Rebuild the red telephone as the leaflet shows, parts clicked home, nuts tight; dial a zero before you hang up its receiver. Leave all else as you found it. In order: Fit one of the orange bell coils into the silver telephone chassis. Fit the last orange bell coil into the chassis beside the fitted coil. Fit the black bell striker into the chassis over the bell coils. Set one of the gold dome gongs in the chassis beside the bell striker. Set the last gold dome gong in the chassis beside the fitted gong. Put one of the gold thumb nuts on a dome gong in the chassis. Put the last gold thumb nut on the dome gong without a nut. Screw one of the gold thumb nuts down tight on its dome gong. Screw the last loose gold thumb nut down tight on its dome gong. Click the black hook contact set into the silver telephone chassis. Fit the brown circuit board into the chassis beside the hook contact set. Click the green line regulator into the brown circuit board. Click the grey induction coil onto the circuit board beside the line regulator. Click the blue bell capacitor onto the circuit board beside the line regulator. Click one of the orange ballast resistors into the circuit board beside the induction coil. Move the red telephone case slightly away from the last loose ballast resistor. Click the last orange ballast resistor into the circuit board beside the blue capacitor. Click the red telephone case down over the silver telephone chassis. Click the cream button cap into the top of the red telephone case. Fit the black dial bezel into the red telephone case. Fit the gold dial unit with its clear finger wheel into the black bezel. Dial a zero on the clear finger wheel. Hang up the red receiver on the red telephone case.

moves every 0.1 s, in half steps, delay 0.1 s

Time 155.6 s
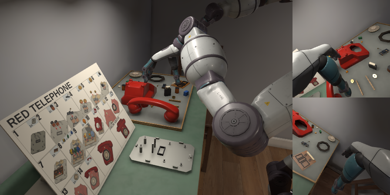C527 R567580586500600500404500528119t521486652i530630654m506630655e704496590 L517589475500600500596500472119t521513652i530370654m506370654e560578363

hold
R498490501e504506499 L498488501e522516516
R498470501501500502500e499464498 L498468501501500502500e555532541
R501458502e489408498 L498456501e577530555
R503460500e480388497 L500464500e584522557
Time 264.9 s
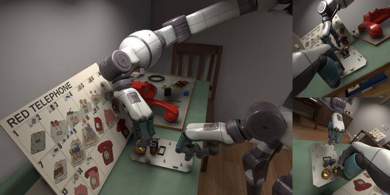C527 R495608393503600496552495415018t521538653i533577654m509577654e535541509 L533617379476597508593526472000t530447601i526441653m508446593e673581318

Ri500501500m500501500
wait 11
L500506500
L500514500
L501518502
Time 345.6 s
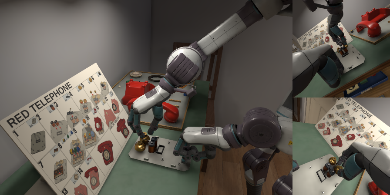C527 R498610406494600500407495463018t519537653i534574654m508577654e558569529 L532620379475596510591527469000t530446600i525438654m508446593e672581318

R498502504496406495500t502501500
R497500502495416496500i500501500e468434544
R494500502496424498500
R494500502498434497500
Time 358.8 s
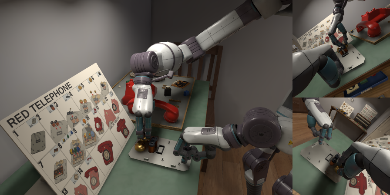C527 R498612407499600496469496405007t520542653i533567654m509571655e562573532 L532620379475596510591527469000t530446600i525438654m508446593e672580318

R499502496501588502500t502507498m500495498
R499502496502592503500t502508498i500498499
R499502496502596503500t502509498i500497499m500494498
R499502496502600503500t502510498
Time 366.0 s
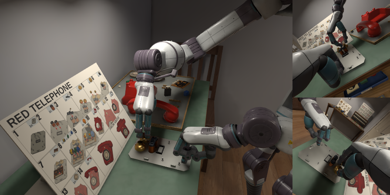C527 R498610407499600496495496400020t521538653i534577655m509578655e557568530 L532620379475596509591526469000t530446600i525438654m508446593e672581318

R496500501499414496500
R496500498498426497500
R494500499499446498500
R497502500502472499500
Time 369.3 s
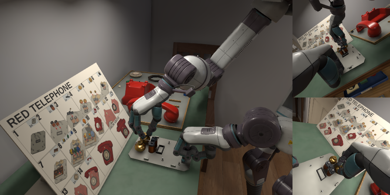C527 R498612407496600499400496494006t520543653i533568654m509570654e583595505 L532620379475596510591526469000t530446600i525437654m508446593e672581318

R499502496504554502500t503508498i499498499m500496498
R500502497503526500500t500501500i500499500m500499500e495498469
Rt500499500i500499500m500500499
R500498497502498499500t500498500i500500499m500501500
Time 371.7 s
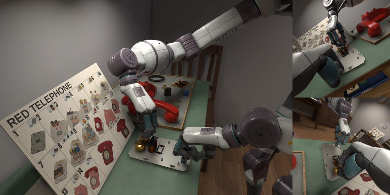C527 R498610407503600496549495413019t521538653i534577654m509578654e549563516 L532620379475596510591527469000t530446600i525437654m508446593e672581318

R497510502
R498516504500502500500
R498516504
R498510501t500501500i500499500m500499500
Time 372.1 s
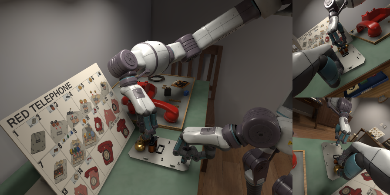C527 R498612408503600496548495412019t521538653i533577654m509578654e550564517 L532620379475596510591527469000t530446600i525438654m508446593e672581318

Rt500505500i500497500m500496500
R499504498500502500500i500496500
R497504500500504500500t500504500i500496500m500496500
R497502500500504500500t500499500i500496500m500496500
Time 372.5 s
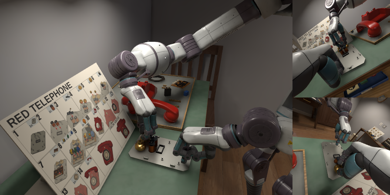C527 R498613408502600496547495412011t521542653i534574654m509573654e550564517 L532620379475596510591527469000t530446600i525438654m508446593e672581318

R499502498i500496500m500496501 Li499497500
R499502498500506500500i500501500m500496501
R499502498500524500500m500496500 Li499497500
R500502500500542500500m500495500
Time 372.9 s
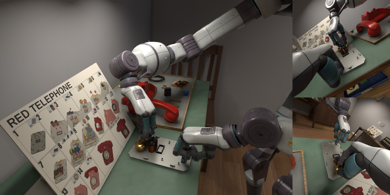C527 R497613408502600496539496408011t521540653i534573655m509569655e552565519 L532620379475596510591527469000t530446600i525438654m508446593e672581318

R503502500500562500500t500504499i500497499m500499499
R502502499500578500500t501509498i499494499m500498498 Li499496500
R502502499500584500500t502513496i499493498m500497497
R502502496498584501500i499495499
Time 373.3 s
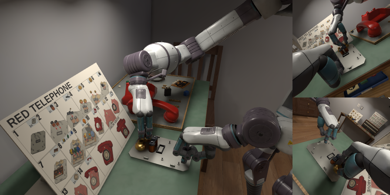C527 R497613408500600497487497401006t519542653i533571654m509566653e559571530 L532620379475596510591527469000t530446600i525438654m508446593e672581318

R502502493500584503500t503511497i499495498
R504500492500586503500m500499500
R504500492500588503500i499494498
R501500492501592502500t505511497 Li499495501
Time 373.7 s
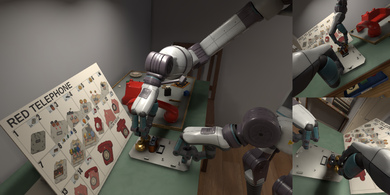C527 R497613408497600497431496428005t518542652i533570654m509565653e569581529 L532620379475596509591526469000t530446600i526439654m508446593e672581318

R501502492501598502500 Li499494501
R501502492502600503500
R501502492502598503500
R501500494504580502500 Li499494501
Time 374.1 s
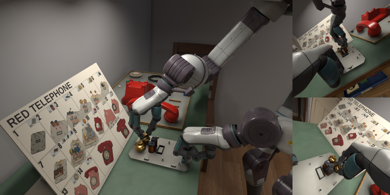C527 R498613408496600499400495492005t519543652i534570654m509565653e580593508 L532620379475596509591526469000t530446600i525438654m508446593e672581318

R501500494504558502500t504508499i499496499e510512423 Li499494501
R501500494503532500500t501502500i500498500m500499500 Li499494501
R499500496503510500500t500499500i500499500m500501500
R499498498503498500500i500500499 Li499494501
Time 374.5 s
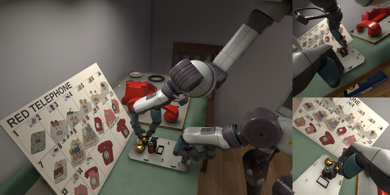C527 R498613408495600501402495519006t519542653i534572655m509566653e581594498 L532620379475596509591526469000t530446600i525438654m508446593e672581318

R500496497500492500500t500499499
R500492497500476500500t500498500i499500500m500501500 Li499494501
R500488500502456499500t500496500i499502500m500503500
R498492501499430498500i500504499m500504499e476476585
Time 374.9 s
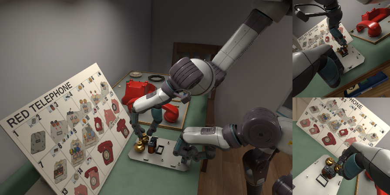C527 R498611407495600502400495501010t519540652i534573655m509568653e579593504 L532620379475596510591527469000t530446600i525437654m508446593e672581318

R498498501499410498500t500498500i500504499m500505499e466464606
R498500504498402497500t501500500i500503500m500506500
R498500501498400497500t502500501m500506502
R497500500496404498500
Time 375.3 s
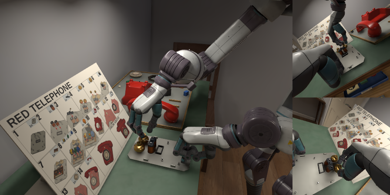C527 R498610407495600499423496436017t519538653i534577654m509575653e571583525 L532620380475596509591527469000t530446600i525437655m508446593e672581318

R497500502495408496500
R495500504496412495500t501500500m500501500
R492500503498414497500m500501500
R496500501498414497500 Li499496500
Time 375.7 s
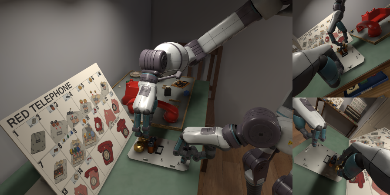C527 R498610408498600497479496402019t521538653i534577654m509577654e560571531 L532621379475596509591527469000t530446600i525436655m508446593e672581318

R496500501499414496500
R494500499499418496500 Li499497500
R496500498499430496500
R497500500500446497500
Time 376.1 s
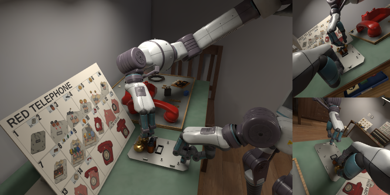C527 R498610408501600496536496407019t521538653i534577654m509578654e551564522 L532621379475596510591527469000t530446600i525436655m508446593e672581318

R497500500500470497500 Li500498500
hold
hold
hold
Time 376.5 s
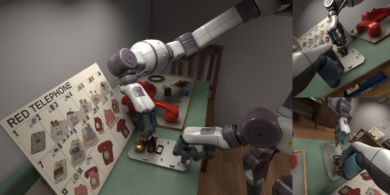C527 R498610408503600496548495413019t521538653i534577654m509578654e549562518 L532621379475596510591527469000t530446600i525437655m508446593e672581318

hold
R499502498
R496508495
R495514494500498500500 Li499498500
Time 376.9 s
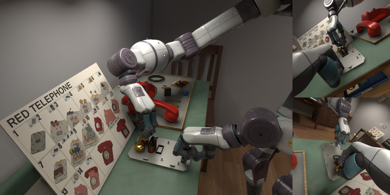C527 R497611408503600496548495413019t521538653i534577654m509578654e549562517 L532621379475596510591527469000t530446600i525437655m508446593e672581318

R496514495
R496510498t500502500m500499500
Rt500505500i500497501m500495500
R498504501500502500500
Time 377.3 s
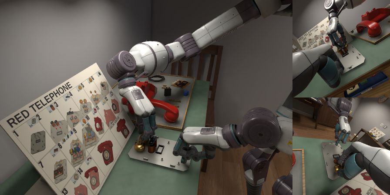C527 R497612407503600496549495413016t521540653i534576654m509576654e549563516 L532620379475596510591527469000t530446600i525437654m508446593e672581318

R498504501500504500500t500505500i500496500m500496500
R499502498500504500500t500499500i500494500m500496500
R499500498500504500500i500494500m500496500
R499502498500506500500i500500499m500496501
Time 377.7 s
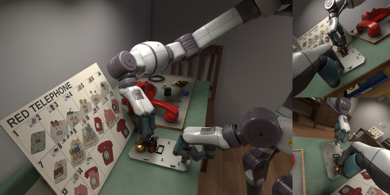C527 R497612407503600496547495412010t521540653i534571655m509570654e549563517 L532620379475596510591527469000t530446600i525438654m508446593e672581318

R500502500500522500500i500501499m500495500
R500502500500542500500m500495500
R500502500500564500500t501506499i499495500m500499499
R502502499500578500500t501510498i499493499m500499498e547536554
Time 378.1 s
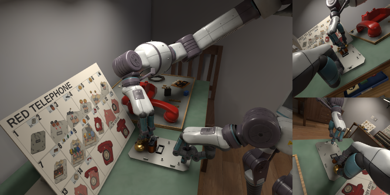C527 R497613407502600496519496402009t521540653i534572655m509566655e553566524 L532620379475596510591527469000t530446600i525438654m508446593e672581318

R503502498501586502500t502514496i499492498m499498497e563556535 Li499497500
R503502498500588503500
R504502495500588503500t504513497i499492498m500497500e561558505
R502500493500588503500t506511497m500498500 Li499495501
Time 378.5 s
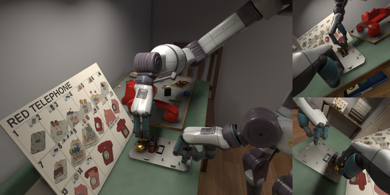C527 R497613408499600497456497410003t518543653i534570655m508564652e566577529 L532620379475596510591527469000t530446600i526439654m508446593e672581318

R502500493500592503500
R502502493500596503500t507512497i498493497
R501502492502598503500 Li499494501
R500500493502600503500
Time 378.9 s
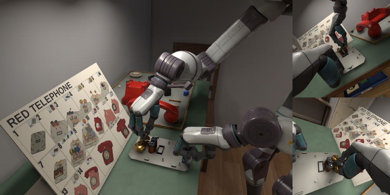C527 R497613407497600498409496459003t517543653i535569655m508564652e578590517 L532620379475596509591526469000t530446600i526439654m508446593e672581318

R500500493502596503500 Li499494501
R500500493504578502500e511514410
R501500494504554502500t505507498i498494498 Li499494501
Rt501501500i499498500m500499500
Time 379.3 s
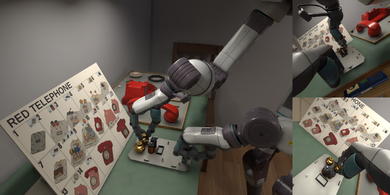C527 R497613407495600501401495515003t519544653i535570655m508564652e582595498 L532620379475596510591526469000t530446600i525438654m508446593e672581318

Rt500499500i500499500m500501500
R499498498502498499500t500499500i500500499 Li499494501
R499494498502490499500t500499500i500500499m500502500e489494513
R499488498500474500500t500498500i500500499
